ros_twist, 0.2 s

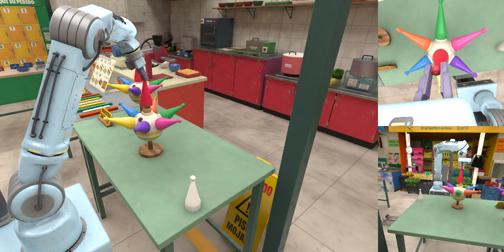R 526 259 1191, 37 -3 -93, 0 -100 3, 17. Camera 94 -589 1421, 55 71 -44, 79 -62 -1

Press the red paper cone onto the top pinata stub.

twist: {linear: {x: 0.006, y: 0.012, z: -0.015}, angular: {x: 0.00, y: 0.00, z: 0.00}}
gripper: {position: 0.000}
